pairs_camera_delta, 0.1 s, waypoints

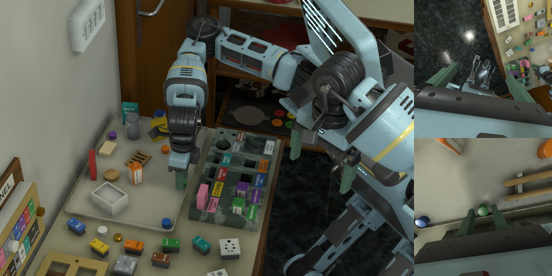R -68 113 1769, -3 76 64, 22 -62 75, 37. L 211 58 1214, -3 76 65, -68 -49 54, 110. Base. Camera 1255, 3 -76 -64

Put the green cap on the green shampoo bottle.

R: position x=+0 y=+5 z=+4 rotation rx=+0.7 ry=+0.3 rz=-0.4 | L: position x=+0 y=+0 z=+0 | base forward=+0 left=+0 turn_left=+0.0
